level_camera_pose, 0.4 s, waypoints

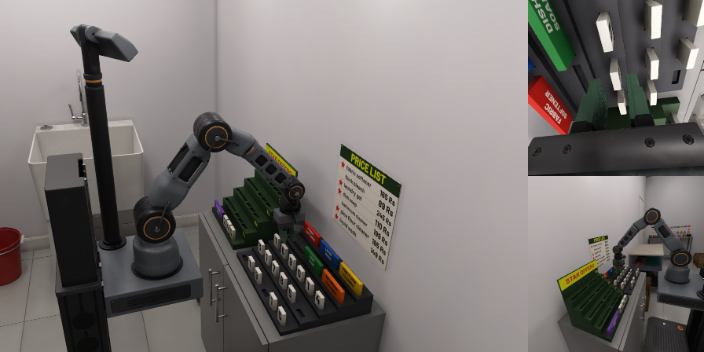R 116 834 1314, 0 100 1, -93 0 -36, 25. Base. Camera 978, 2 42 91, 100 -4 0
R529708579500600501407500464025 B500500500

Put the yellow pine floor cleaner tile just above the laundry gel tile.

R556704555500600501407500464025
